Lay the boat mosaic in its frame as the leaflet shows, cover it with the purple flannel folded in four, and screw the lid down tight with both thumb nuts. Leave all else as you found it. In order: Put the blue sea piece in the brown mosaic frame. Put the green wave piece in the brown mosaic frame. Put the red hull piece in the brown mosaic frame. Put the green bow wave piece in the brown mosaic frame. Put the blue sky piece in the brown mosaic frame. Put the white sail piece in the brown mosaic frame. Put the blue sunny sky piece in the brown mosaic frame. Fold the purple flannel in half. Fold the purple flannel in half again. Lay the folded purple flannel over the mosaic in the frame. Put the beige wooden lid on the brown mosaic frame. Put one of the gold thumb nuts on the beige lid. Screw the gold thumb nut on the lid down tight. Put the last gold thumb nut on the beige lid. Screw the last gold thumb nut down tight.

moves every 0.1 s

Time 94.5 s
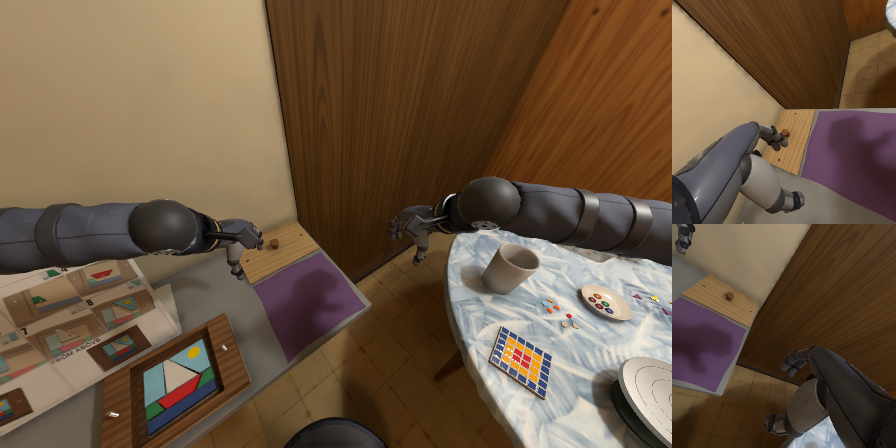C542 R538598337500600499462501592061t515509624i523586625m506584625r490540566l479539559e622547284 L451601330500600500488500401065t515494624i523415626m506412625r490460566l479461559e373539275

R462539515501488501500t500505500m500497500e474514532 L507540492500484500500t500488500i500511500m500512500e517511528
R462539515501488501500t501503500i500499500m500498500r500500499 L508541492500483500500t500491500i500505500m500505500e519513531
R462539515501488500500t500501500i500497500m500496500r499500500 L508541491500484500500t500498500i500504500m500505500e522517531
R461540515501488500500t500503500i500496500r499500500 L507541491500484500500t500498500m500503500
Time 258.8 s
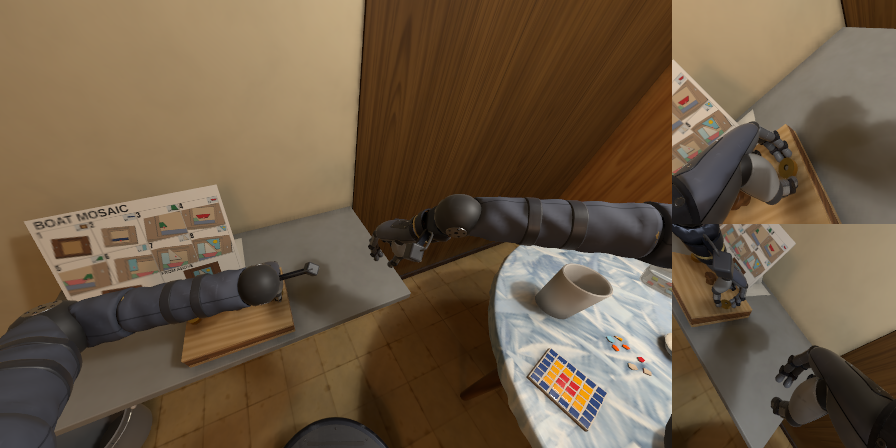C542 R530610338500600500428500570020t515529624i524564625m506564625r490540566l478539560e619545288 L460636332500600500534500406027t515475625i523434625m506433625r490459566l478461560e390590286

Li500505500m500504500
Li500505500m500504500
Li500501500m500504500
Lt500498500i500501500m501500500
Lt501492499i500503499m500501499l500500499
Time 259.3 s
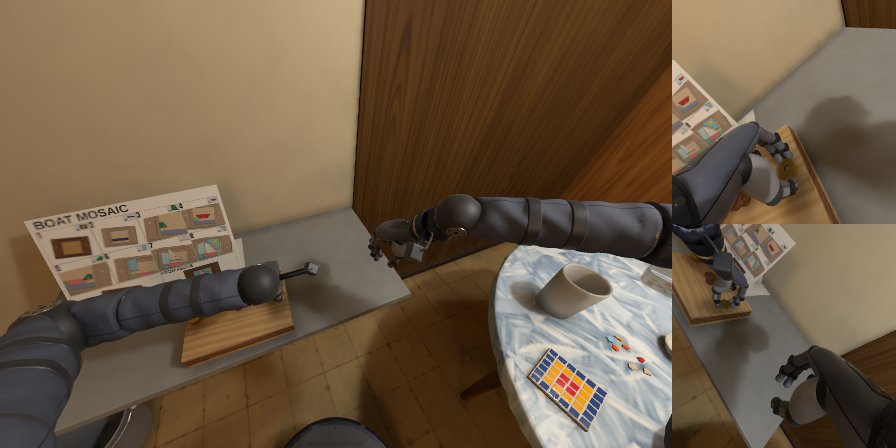C542 R530610338500600500428500570020t515529624i524564625m506564625r490540566l478539560e619545288 L460636332500600500534500406025t515477625i524437626m506436625r490459566l478461560e390590286

Lt501488497i499506498m500503498r500500497l501500497
L500500499500505500500t501488497m500505498
L500500500500515500500t501488497i499507498m500506498r500500497
L500500500500528500500t500489498r500500497l501499498
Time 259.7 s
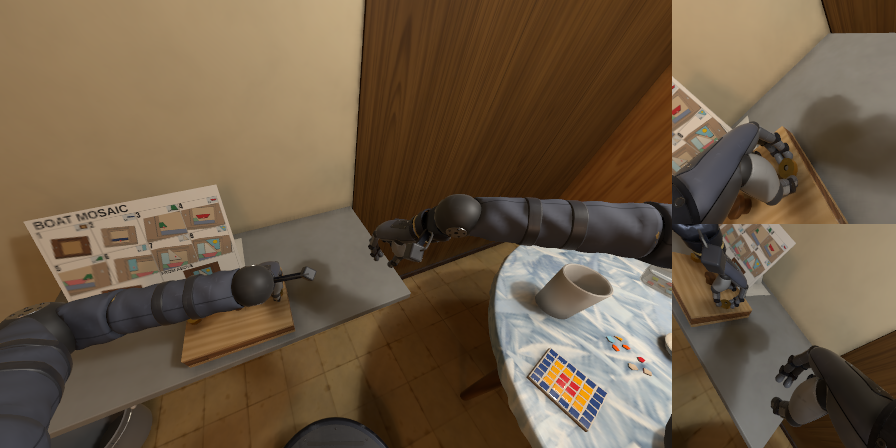C542 R530610338500600500428500570020t515529624i524564625m506564625r490540566l478539560e619545288 L460637332500600500519500402022t515475624i524438625m506437625r490460562l479461557e388589284

L500500500500540500500l501499498e472476481
L500500499500548500500t500487497i499507498r500500497l500500498
L500500499500551500500r500500497l500500498
L499500499499548499500l500500498e483471490
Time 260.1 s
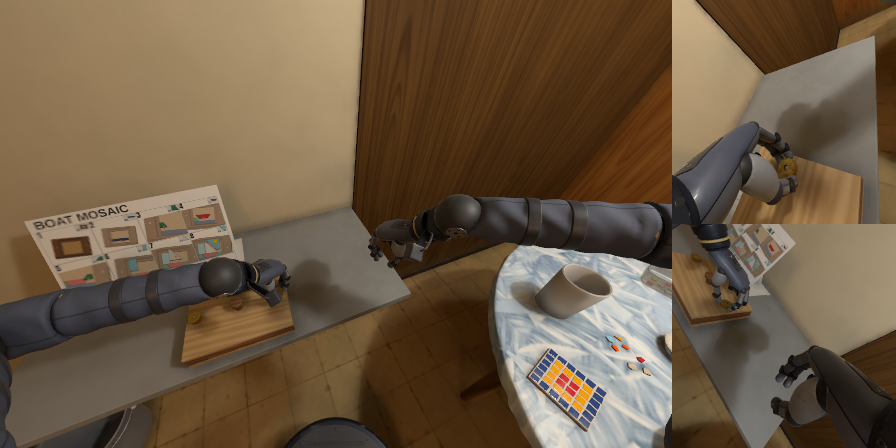C542 R530610338500600500428500570020t515529624i524564625m506564625r490540566l478539560e619545288 L460637332499600500450499414021t515474624i524438625m506437625r490460559l479460554e377578277

L499500500499541499500m500506498r500499497l500499498
L499500500500536499500
L499500500500535499500
L499500501500535499500r500499499l500499499
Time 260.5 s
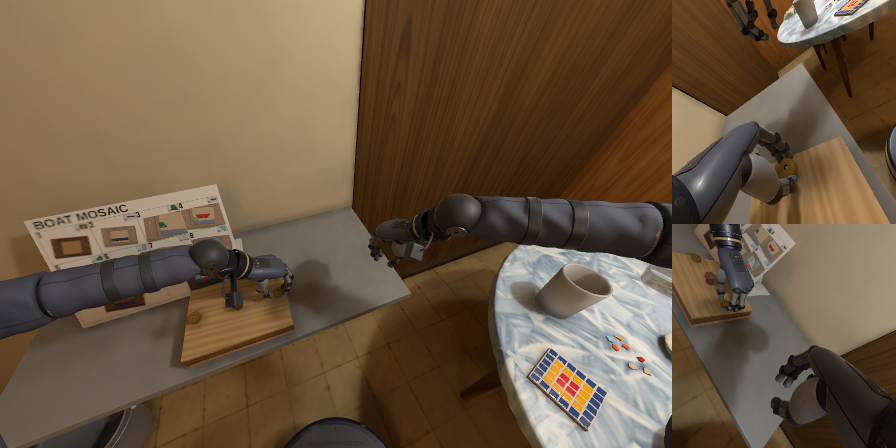C542 R530610338500600500428500570020t515529624i524564625m506564625r490540566l478539560e619545288 L460636332499600500411499454022t515474624i524438626m507437625r490459557l479459552e375570277

L499501501500535500500
L499500501500538500500
L499500501500542500500r499499499
L499501502499545499500e522504526
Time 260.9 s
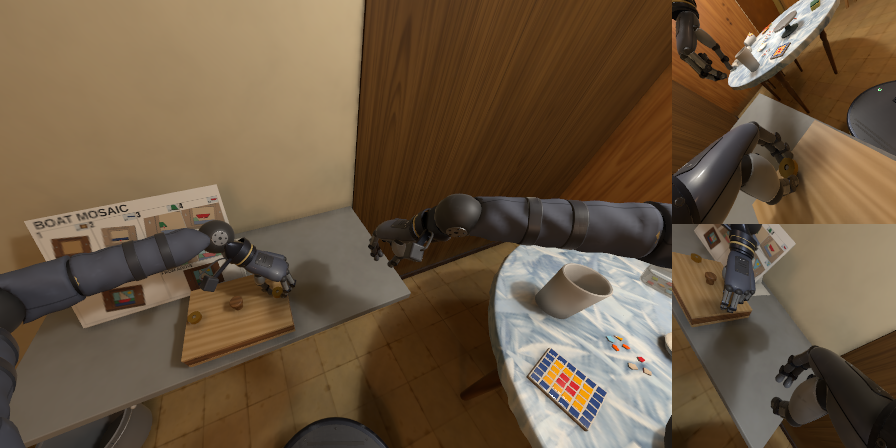C542 R530610338500600500428500570020t515529624i524564625m506564625r490540566l478539560e619545288 L460636332500600501401499511022t516474624i524438626m507437625r490458556l478459551e379571284

L499500502499548500500
L500500501500551500500
L500501502500551500500
L500500502500551500500e537500530
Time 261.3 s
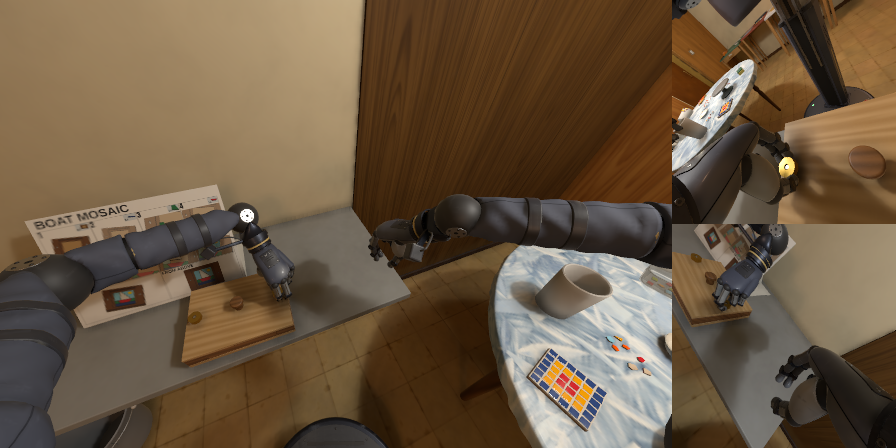C542 R530610338500600500428500570020t515529624i524564625m506564625r490540566l478539560e619545288 L460637332501600501436500576021t516474624i524437626m507437625r490457556l478459551e392573296

L500500501500551501500e538491530
L500500502500546501500
L501500502500536501500
L501500501500523501500
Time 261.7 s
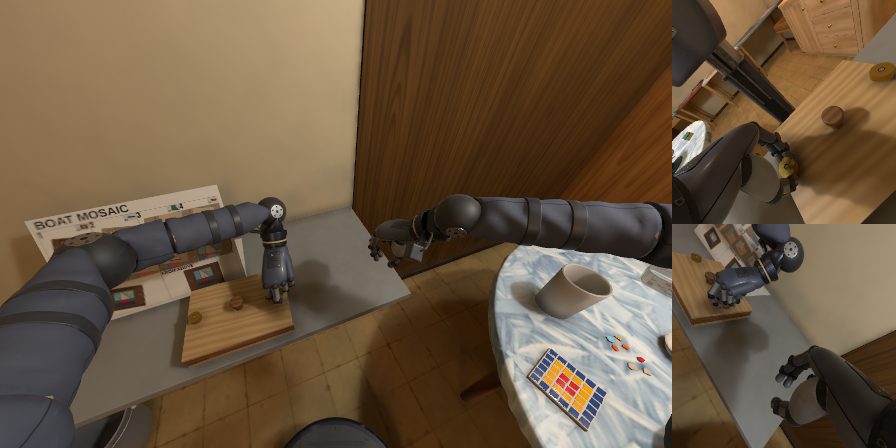C542 R530610338500600500428500570020t515529624i524564625m506564625r490540566l478539560e619545288 L460637332501600500491500600022t516473624i524437626m507436625r490457556l478459551e405571306

L501500501500510501500
hold
hold
L500500500500500500500
Lt498489497i498509497m499507497
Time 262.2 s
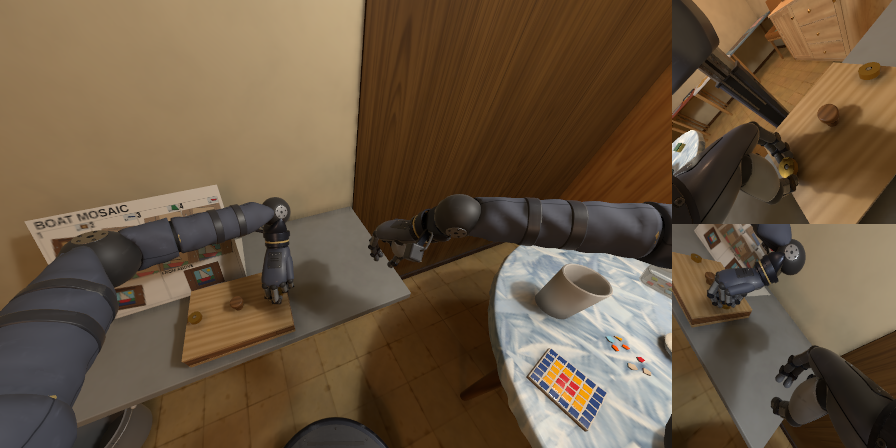C542 R530610338500600500428500570020t515529624i524564625m506564625r490540566l478539560e619545288 L460637332500600500496500600021t516473624i524437626m507436625r490457556l478459551e406571306

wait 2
L501500501t499492499i499506499m500504499
Lt500498500i500501500m500501500
Lt500501500i500499500m500499500
Lt500502500i500498500m500498500
Lt500503500i500497500m500497500
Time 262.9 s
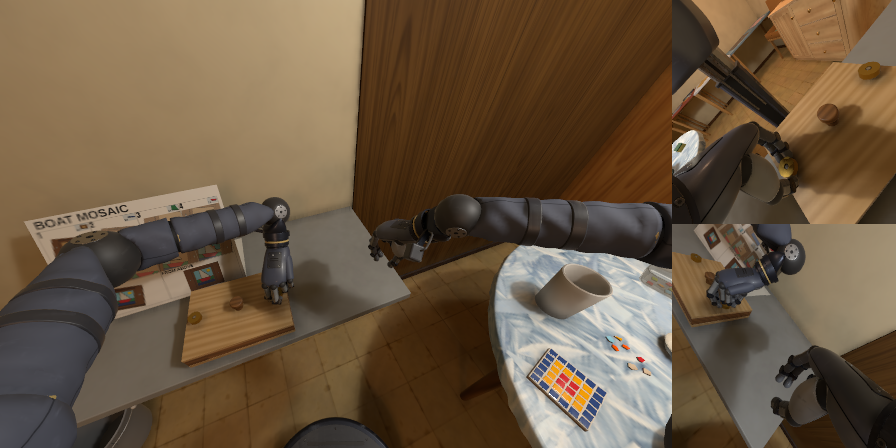C542 R530610338500600500428500570020t515529624i524564625m506564625r490540566l478539560e619545288 L460637332501600500496500600025t516475624i524435626m506435625r490457556l478459551e406571306

Lt500505500i500494500m500494500r500500501l500500501
Lt500503500i500492499r500500503
Lt499501500i500495499r500501503l501502505
Lt499499500r500502507l500501503
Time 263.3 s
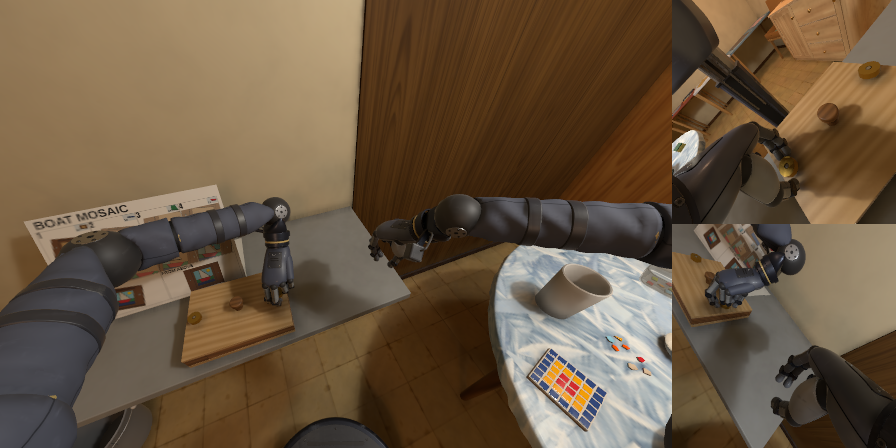C542 R530610338500600500428500570020t515529624i524564625m506564625r490540566l478539560e619545288 L460637332500600500496500600035t515479624i524428625m506429625r490458559l478460554e406571306

Lr500501504l501503504
L500500500500497500500i500501500r500500504l501502503
L501500500500489500500r500500502l501501503
L500500501500477500500r500500502
